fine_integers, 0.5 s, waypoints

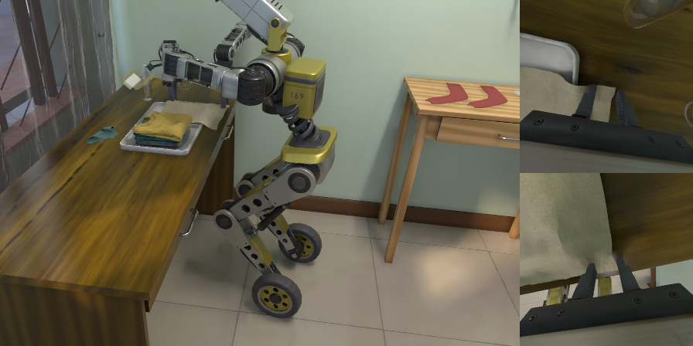R 289 -131 773, 0 -1 -100, 20 -98 1, 36. L 501 -82 773, -1 0 -100, 21 -98 0, 34. Base. Camera -402 1469 1484, 27 -82 -51, -94 -34 5
28899,-13095,77302,31183,3218,-89,3600,50150,-8195,77263,31241,3270,-81,3400,0,0,0

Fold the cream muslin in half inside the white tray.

28898,-12559,77121,31144,3159,-90,3600,49888,-7331,77308,31236,3276,-72,3400,-10,-1,0
